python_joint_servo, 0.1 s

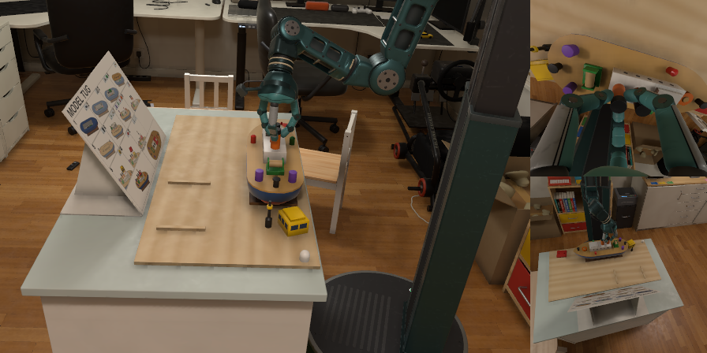R joints -16 5 111 40 -103 118, 375 158 160, -2 -1 -100, 5 -100 1, 19, tips 0 -18 151, 15 9 151, -15 9 151. Torso joints 786. Base. Camera 105 1292 716, 21 -84 -51, -96 -28 6
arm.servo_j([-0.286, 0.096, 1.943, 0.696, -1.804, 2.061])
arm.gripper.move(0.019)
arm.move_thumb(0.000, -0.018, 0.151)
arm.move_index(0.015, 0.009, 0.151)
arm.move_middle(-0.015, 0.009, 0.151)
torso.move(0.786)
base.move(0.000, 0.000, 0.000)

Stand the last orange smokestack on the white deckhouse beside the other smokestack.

arm.servo_j([-0.286, 0.091, 1.925, 0.693, -1.788, 2.048])
arm.gripper.move(0.004)
arm.move_thumb(0.000, -0.009, 0.147)
arm.move_index(0.003, 0.002, 0.145)
arm.move_middle(-0.003, 0.002, 0.145)
